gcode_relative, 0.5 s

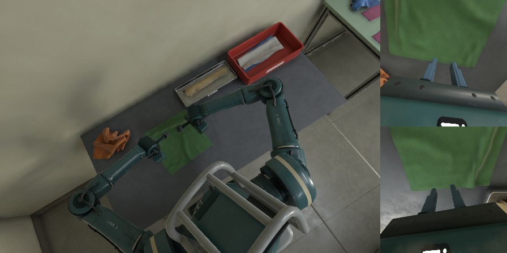R 443 -104 62, 2 3 -100, 97 24 2, 33. L 427 119 61, 0 -3 -100, -100 -5 0, 33. Base. Camera 129 15 1133, 30 -8 -95, -51 -85 -9

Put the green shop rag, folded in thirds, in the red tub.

T1 G91 G1 X-11.5 Y-0.1 Z-0.4 A-1.2 B0.9 C-8.2 S33.0
T2 G91 G1 X-13.9 Y-5.5 Z-0.4 A0.9 B0.2 C0.5 S33.1
